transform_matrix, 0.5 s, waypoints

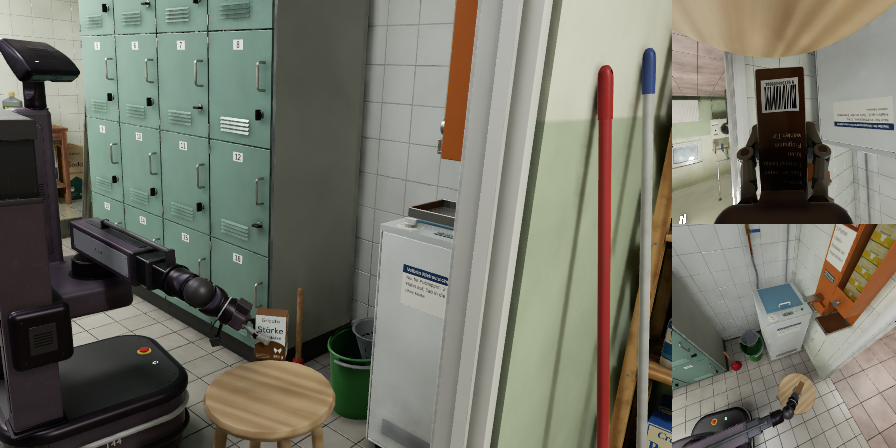R 235 -693 631, 62 -60 -51, 71 71 2, 37. Camera -434 -1695 1238, 63 73 -26, 76 -65 5
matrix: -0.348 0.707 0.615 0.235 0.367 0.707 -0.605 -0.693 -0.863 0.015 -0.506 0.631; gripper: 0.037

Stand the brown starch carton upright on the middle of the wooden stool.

matrix: -0.341 0.707 0.619 0.235 0.362 0.707 -0.608 -0.693 -0.868 0.016 -0.497 0.611; gripper: 0.031
